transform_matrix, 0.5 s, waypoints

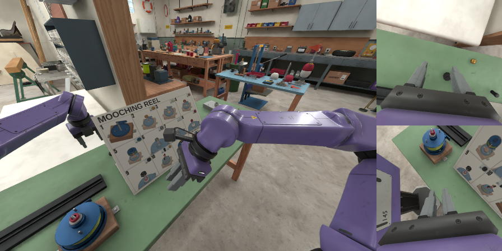R 333 -28 162, -1 58 -81, 100 1 0, 18. L 671 306 92, 19 12 -98, 55 -84 0, 58. Base. Camera 136 -22 495, 79 -20 -58, -25 -97 0
right matrix: -0.007 1.000 -0.009 0.333 0.812 0.011 0.583 -0.028 0.583 -0.003 -0.812 0.162; gripper: 0.018
left matrix: 0.816 0.547 0.187 0.671 0.534 -0.837 0.120 0.306 0.222 0.002 -0.975 0.092; gripper: 0.058
base: 0.000 0.000 0.000

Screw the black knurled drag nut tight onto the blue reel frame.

right matrix: -0.008 1.000 -0.010 0.333 0.812 0.012 0.584 -0.028 0.584 -0.003 -0.812 0.162
left matrix: 0.712 0.703 0.001 0.658 0.703 -0.712 0.004 0.246 0.003 -0.002 -1.000 0.063
